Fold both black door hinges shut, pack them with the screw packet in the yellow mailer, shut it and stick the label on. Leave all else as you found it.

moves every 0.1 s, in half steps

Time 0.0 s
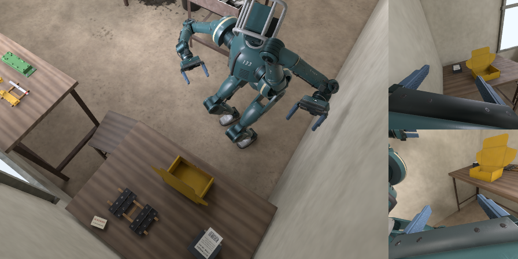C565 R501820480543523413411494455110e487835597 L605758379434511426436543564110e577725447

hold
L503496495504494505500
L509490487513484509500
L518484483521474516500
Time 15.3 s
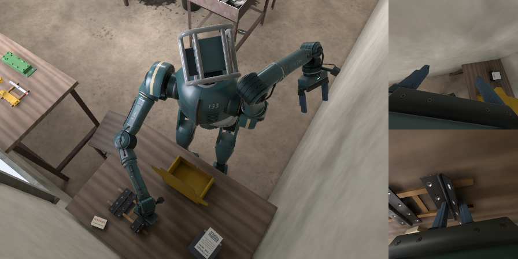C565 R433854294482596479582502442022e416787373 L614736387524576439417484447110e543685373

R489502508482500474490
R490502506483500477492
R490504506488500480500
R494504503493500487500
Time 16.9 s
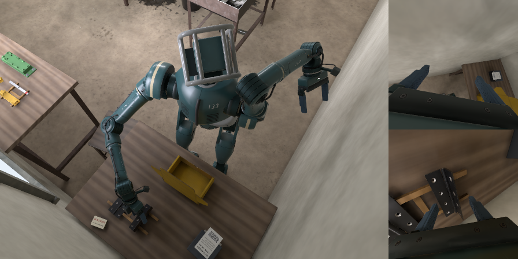C565 R429847297521585451572453449073e397793395 L614736387524576440417484447110e543685373

R494494503
hold
hold
R499508502499498497500
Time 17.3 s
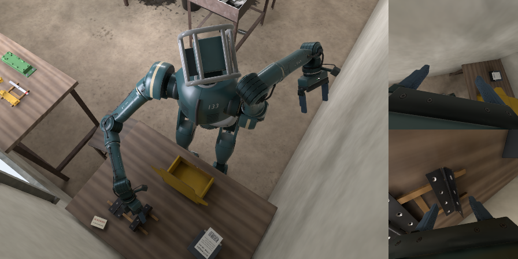C565 R428847297523583450571450450073e395793397 L614736387524576440417484447110e543685373

R498518504497498496500
R496524503497498496500
R497522501497498496488
R500516500
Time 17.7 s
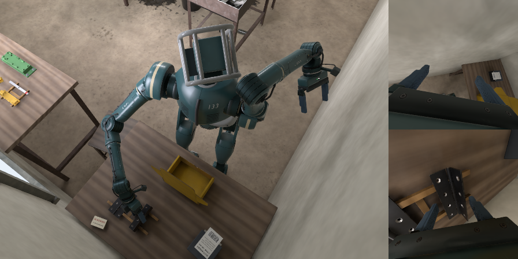C565 R428851298526582449570447452068e396795398 L614736387524576440417484447110e543685373

R502510501500498500476
R500508500500500500500
R496510503500500500484
R495512504
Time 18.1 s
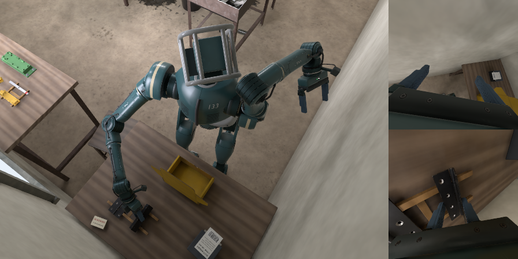C565 R427853298527581449570447453039e396796399 L614736387524576440417484447110e543685373

R493508505500500500488
R490508506
R493508505502500501490
R493508505500500500490
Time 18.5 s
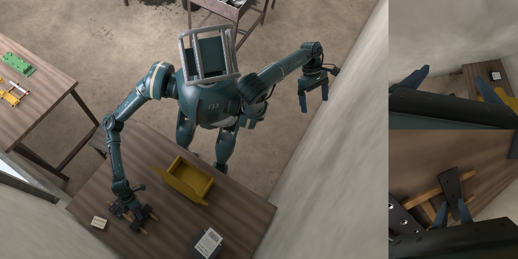C565 R426853299527581448570446453023e396796400 L614736387524576439417484447110e543685373

R492512507
R492514507
hold
hold
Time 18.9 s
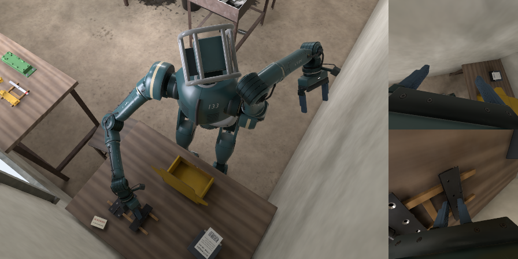C565 R426853299528580447569445453021e395796401 L614737387524576439417484447110e543685373

hold
R496506503504500505512
R496496503504500505521
R503478499507500508500
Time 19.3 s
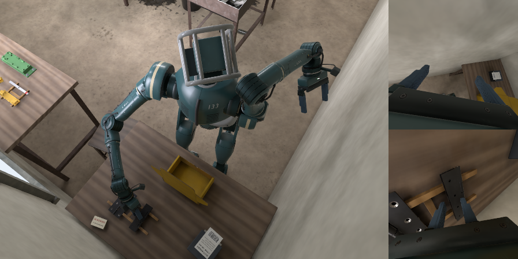C565 R425853300526582449570448452040e395796401 L614736387524576440417484447110e543685373

R504462497510500515513e494470477
R497456505514502524500
R483460516518504530504
R467470528521504532500
